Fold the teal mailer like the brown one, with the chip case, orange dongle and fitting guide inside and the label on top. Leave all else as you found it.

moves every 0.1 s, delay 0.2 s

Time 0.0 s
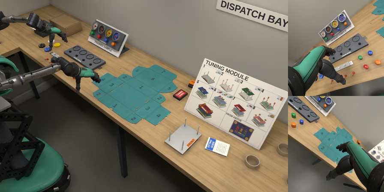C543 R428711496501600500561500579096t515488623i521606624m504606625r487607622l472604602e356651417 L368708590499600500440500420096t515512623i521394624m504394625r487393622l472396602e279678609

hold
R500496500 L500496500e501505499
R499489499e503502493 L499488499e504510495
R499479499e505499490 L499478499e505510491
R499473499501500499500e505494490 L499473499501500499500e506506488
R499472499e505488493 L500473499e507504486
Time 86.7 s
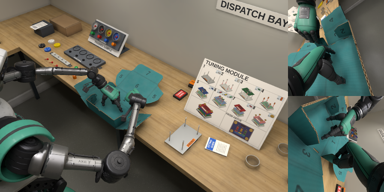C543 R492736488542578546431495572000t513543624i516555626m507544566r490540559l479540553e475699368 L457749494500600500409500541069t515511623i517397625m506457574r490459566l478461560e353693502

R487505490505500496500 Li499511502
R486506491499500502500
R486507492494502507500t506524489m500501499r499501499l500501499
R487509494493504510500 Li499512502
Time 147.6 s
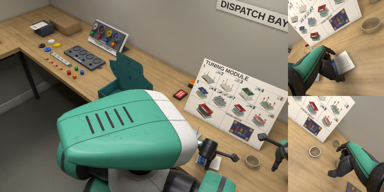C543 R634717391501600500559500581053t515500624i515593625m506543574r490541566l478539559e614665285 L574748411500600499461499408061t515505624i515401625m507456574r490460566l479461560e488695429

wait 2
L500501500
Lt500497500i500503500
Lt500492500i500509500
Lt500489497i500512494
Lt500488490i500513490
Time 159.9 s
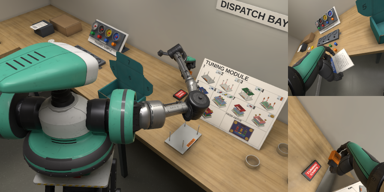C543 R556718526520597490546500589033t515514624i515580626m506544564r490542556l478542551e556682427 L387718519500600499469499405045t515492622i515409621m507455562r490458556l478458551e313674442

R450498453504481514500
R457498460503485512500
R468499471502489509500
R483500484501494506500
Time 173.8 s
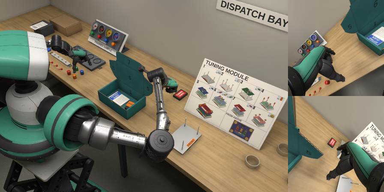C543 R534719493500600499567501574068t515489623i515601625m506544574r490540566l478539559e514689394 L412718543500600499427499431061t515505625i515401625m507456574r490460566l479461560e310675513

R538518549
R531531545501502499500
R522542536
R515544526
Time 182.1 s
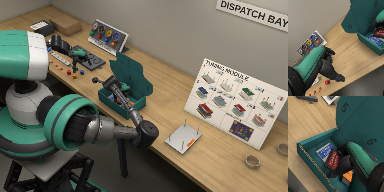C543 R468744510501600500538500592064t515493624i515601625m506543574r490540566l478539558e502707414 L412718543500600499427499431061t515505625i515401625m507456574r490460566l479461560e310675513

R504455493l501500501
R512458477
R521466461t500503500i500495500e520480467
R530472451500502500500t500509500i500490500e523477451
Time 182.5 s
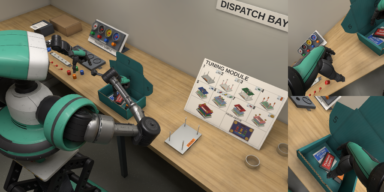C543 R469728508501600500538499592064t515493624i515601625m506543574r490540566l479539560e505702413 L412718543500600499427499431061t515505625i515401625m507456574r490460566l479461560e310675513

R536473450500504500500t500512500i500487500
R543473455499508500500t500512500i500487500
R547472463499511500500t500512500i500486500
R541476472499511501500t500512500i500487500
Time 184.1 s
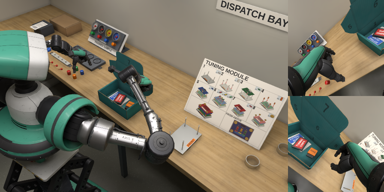C543 R497708477501600500555500584014t515526624i515567625m506543573r490540565l479539559e512684377 L413718543499600499427499432062t515505625i515401625m507456574r490460566l479461560e310675513

Ri499501500 B455516444
B460514451
B475509469
hold
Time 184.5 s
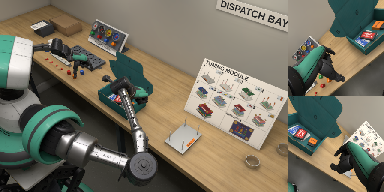C543 R488707447501600500567499574017t515524624i515569625m506544574r490540566l479539560e491684349 L415717525500600500417500444062t515505625i515401625m507456574r490460566l479461560e311675513

hold
hold
hold
hold
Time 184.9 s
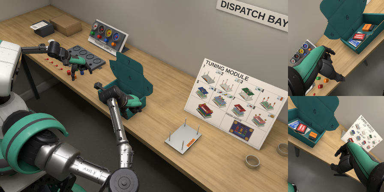C543 R488708445501600500569500573017t515524624i515569625m506544574r490540566l479539560e487684346 L417718525499600499416499446061t515505625i515401625m507456574r490460566l479461560e311675513

hold
hold
hold
hold
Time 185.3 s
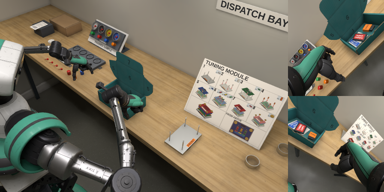C543 R487707444501600500569499573017t515524624i515569625m506544574r490540566l479539560e487684346 L416717524500600499416499446062t515505625i515401625m507456574r490460566l479461560e311675513

hold
hold
Lt500501500i500499500
Lt500503500i500497500
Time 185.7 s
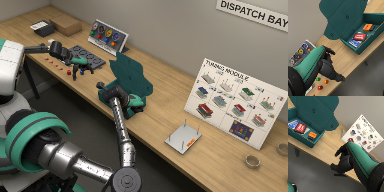C543 R488708445501600500569500573017t515524624i515569625m506544574r490540566l479539560e487684346 L417718525499600499416499446061t515505625i515401625m507456574r490460566l479461560e311675513

Lt500505499i500495499
Lt500505499i500495499
Lt500504499
hold
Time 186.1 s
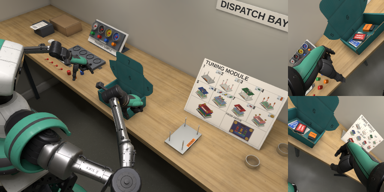C543 R488708445501600500569500573017t515524624i515569625m506544574r490540566l479539560e487684346 L417718525499600499416499446067t515509624i515397625m507456574r490460566l479461560e311675513

hold
hold
R498493512501499499500 L505501499502508500500t500498501i500502501
R496485525503497497500 L512503497505518501500t500493501i500508501
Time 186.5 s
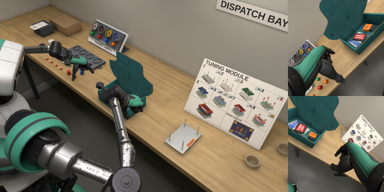C543 R488708445501600500569500573017t515524624i515569625m506544574r490540566l479539560e487684346 L417718524499600499416499446071t515512623i515397624m507456574r490460566l479461560e311675513

R493475542504496496500 L519506496509530502500t500489501i500512501
R492469552505495494500 L524508496511538503500t500486501i500512500
R491465559506494494500 L526508495512543503500i500510500
R491465559507494493500 L526508494513544502500i500511500
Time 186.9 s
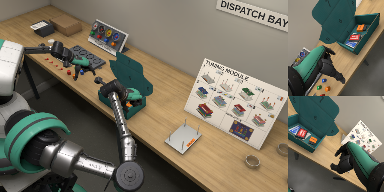C543 R486701456504600504566494575017t515524624i515569625m506544574r490540566l479539560e490688364 L422719523499600508404501472059t515505624i515407626m507456574r490460566l479461560e316676515

R491465559507494494500 L526507494513544502500t500497498i500512500
R492466559506495494500 L526508494513543502500t500493499i500511500e529504506
R497469561504496496500e490480553 L527511495512540502500t500490500i500505500
R502473563503498498500 L527516496510535501500t500489500i500506500
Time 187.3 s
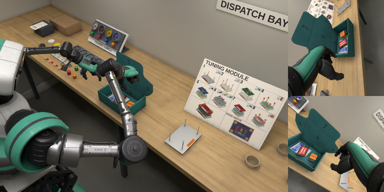C543 R483687481512599512558483580017t515524624i515569625m506544574r490540566l479539560e489685388 L433722522505597524405497532042t515495625i515420626m507456574r490460566l479461560e327679517

R506480562 L525526496506523501500t500489500
R507490557 L520533496503511500500t500499500i500505499
R507508540 L511532498t501490498i502514497m500500498r500500498l500499498
R507522522 L504524499t500498500i501500500m499500500r500500501l501500500
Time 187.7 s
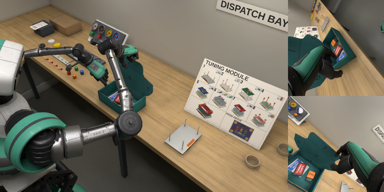C543 R484677505514598514556480581017t515524624i515569625m506544574r490540566l479539560e482676408 L444731520514594531426490567026t515482624i515427626m507457574r490460566l479461560e339683517

R506527508 L500513500t500495500i500503500r500500501
R505520502t500502500i500498500 Lt501489498i501509498m500500498r500500498l500500498
R503511500t500505500i500496500 Lt500497500i499503500m500500501r500499500l500500501
R501504500 Lt499497501i499501501r500500501l500500501
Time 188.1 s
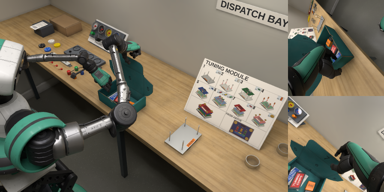C543 R486684514515598515556479581017t515524624i515569625m506544574r490540566l479539560e480680411 L446739520515594531427490567019t515478624i516432625m506457574r490460566l479461559e340686516

Rt500504500i500496500 Lt499500501i499498502m500500502r500500502
Rt500504500i500496500 Lt500497501i500502501
Ri500496500 Lt500495500i500505500
Rt500503500i501496500 Lt500495500i500506500
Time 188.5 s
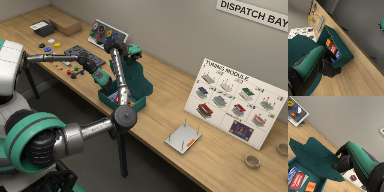C543 R487686514515598515556479580010t515529624i515565625m506544574r490540566l479539560e481680410 L446739520516594531427490567012t515473624i515436626m506457574r490460566l479461560e340686516

Rt500504500i501496500 Lt500495500i501506500
Ri501496500 Lt500495500i501506500
Rt500504500i500496500 Lt500495500i501506500
Rt500504500i500496500 Lt500495500i500501500
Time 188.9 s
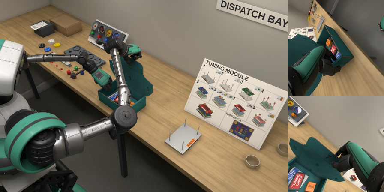C543 R487686514515598515556479580003t515533624i516560625m506544574r490540566l479539560e481680410 L446739520516594531427490567003t515468625i516442626m506457574r490460566l479461560e340686517

Rt500504500i500496500 Lt500495499i501506498
Rt500504500i501495500 Lt501485494i503517493m500500498r500500497l500500498
Rt500504500i501495500 Lt503476489i505527487m500500497l501500497
R500500500501500499500t500502500i500498500 Lt503473487i505529485m500500497r500500497
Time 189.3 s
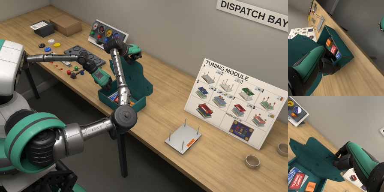C543 R487686514515598515556479580000t515538624i516556626m506544574r490540566l479539560e481680410 L446739520516594531427490567000t515465625i516443626m506457574r490460566l479461560e340686517

R499500499504500496500t500509497i501490496m500500499r500500499l500500499 Lt503473488m500500497r500500497l501499497
R499502498509500492500t502520491i504480490m500500497r500500497l501500497 Lm500500497r500500497
R499503498515501486500t503527486i505473485e509514480 Lm500500497r500500497l500500498
R498504497520500482500t503526487i505474486m500500497r500500497 Li505528486m500500497r500500497l500500498
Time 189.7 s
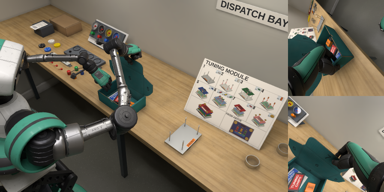C543 R487686514518597519555474580000t515540624i516553626m506544574r490540565l478539559e482682408 L446739520516594531427490567000t516464624i517445625m506457571r490460562l479461556e340686517

R497506496522500480500m500500497r500500497l501500497
R496508495522500480500m500500497 Lm500500497r500499497l500499498
R496510495522500480500i505473486m500500497r500500497
R496513495523500480500m500500497r500500497l500500498e498526478 Lm500500497r500499498l500499498
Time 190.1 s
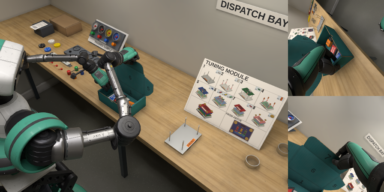C543 R487687514541581542545442568000t516541623i517553625m506544570r490540562l479539556e484690398 L446739520516594531427490567000t516464624i517445626m506456567r490460559l479460554e340686517

R495516494523500479500
R494520492523500479500t502524489m500500497r500501497l500500498 Lm500499498r499499498
R494524492522500479500
R496527493521500480500e489523492 Lm500499499l500499499
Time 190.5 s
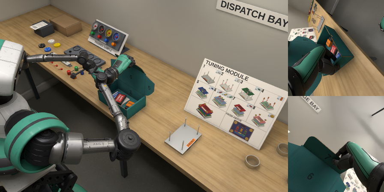C543 R485689512559550563524414546000t516542623i516554625m506544567r490540559l479539553e482701391 L446739520516594531427490567000t516464624i517445626m506456564r490459557l478459552e340686517

R498531496520500482500m500501498r499501499l500501499e489518499
R500532498518500484500e488515505
R502530501514500487500e488512510
R503524502509500491500m500500499r500502499l500501499
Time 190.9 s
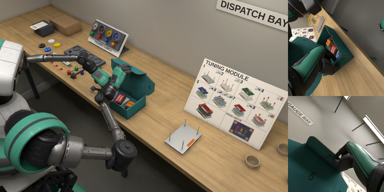C543 R483697510568513573499402519000t516543623i516554626m506545564r490541557l479540552e478709389 L446739520516594531427490567000t515464624i516445626m506455563r490458556l478458551e340686517

R502514501
R500503498498501501500
R496491495491501507500
R494483492486501512500t501519492i504478490 Lt502479492i504522490r500499500
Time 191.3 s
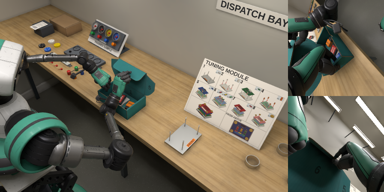C543 R482703510568497574487401507000t516541624i516554625m506545563r490543556l478541551e476711391 L446739520516594531427490567000t516464624i517445626m506455563r490458556l478458551e340686517

R494479492484500515500t500507498i501493498 Lt500493498i501508498
R495480494484500515500t500500499i500502500 L500499500t500501500i500499500r500501500
R497486496487500511500t500499500 L500498500t500501500i500499500r500501500
R498492498492500506500t500498500i500503500 L500497500t500502500i500498500
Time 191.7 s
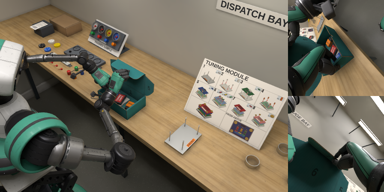C543 R480697507567521572504403524000t516540624i516554626m506545563r490543556l478541551e479709386 L446739520516594531427490567000t515465624i516445626m506455563r490458556l478458551e340686517

R500495499495500504500t500498500i500502500 L500497500t500502500
R499494499496500504500t500495500i499506500m500500502r500499501l500499501 L500496500t500505500i499494499m500500502r500500501l500501501
R493490493496500504500t499489500i498512499r500499502l501498503e504493499 L500491500t500510500i499488499m500499504r500501504
R487486486497500504500t499497501i499504500m500497504r500498506l501499505e505493496 L500484500500499500500t500514500i499484499m500500505r500499505l501502505
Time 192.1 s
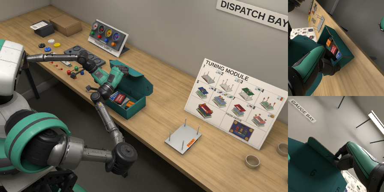C543 R480694506564535568513407535000t516538624i516557626m506545563r490543556l478541551e480707386 L446738520516594531427490567004t515467624i516442626m506455563r490459556l478458551e340686517

R487482478497502507500t499494500i499505500m500499506r500500505 L498475502498494499500t500510500m500501507r500501506l501501503
R491483474498505514500t500491500i500506500m500500504r500499503l500500502 L497470506495487497500m500501504l501501506
R503487472498509525500t500488500i500509500m500500503r500500502l500500502 L494469512490476493500m500501505r500502504
R514492473498512535500t500490500m500500502r500500502 L492473517486467490500r500500502l500501504e474492500
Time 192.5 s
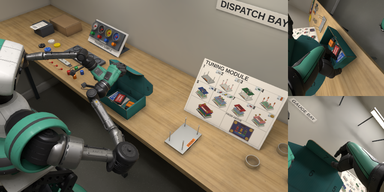C543 R475689500562543566522410539008t515531624i515565626m507543568r490541561l479540556e482705384 L445731520515594530423492563024t515480624i515427625m506456570r490459562l478460555e338683517

R521494473498514541500i500504500m500500502r500500502 L491476519483461488500r500500502l500500502e472491499
R523495473498515543500m500500504r500500502l500500502 L491476520483460488500m500500501
R524495473498516543500r500500502 L491476519483460488500m500500501r500500501
R525497473497515542500e495501512 L490476519483460488500r500500501
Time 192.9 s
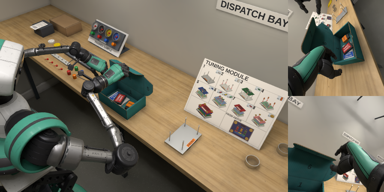C543 R480687488543570556567433533023t515520624i515574625m507543571r490541563l478540557e480707385 L443720527516597519403512522025t515481624i515426625m506456573r490460565l478461559e327680517

R529500479498514537500r500499501l501500501e497500509 L491477518483460488500
R535505488498511530500r500499501 L492477518482460488500
R544515504499507518500 L498479515482460489500
R551521518 L503479512483459489500
